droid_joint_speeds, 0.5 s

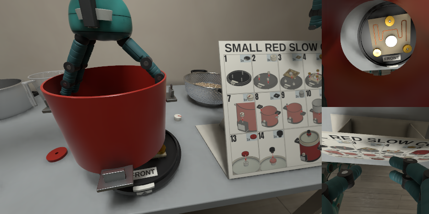R joints 83 86 -52 99 102 -104 118, 443 -373 301, -1 0 -100, 13 -99 0, 40, tips 0 -29 145, 12 28 146, -12 28 146. L joints 120 42 -104 100 -69 67 -24, 437 48 181, 0 3 -100, -14 -99 -3, 126, tips 0 91 132, 12 -84 143, -12 -85 143. Torso joints 472. Base. Head -8 29. Camera 198 -12 270, 87 -12 -48, -14 -99 0

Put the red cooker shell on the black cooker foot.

[0.00, 0.00, 0.00, 0.00, 0.00, 0.00, 0.00, 0.68, 0.000, 0.000, 0.000, 0.000, 0.000, 0.000, 0.000, 0.000, 0.000, 0.00, -0.18, -0.03, -0.09, 0.01, -0.06, 0.08, 0.00, 0.000, 0.000, 0.000, 0.000, 0.000, 0.000, 0.000, 0.000, 0.000, -0.001, 0.000, 0.000, 0.000, 0.00, 0.00]
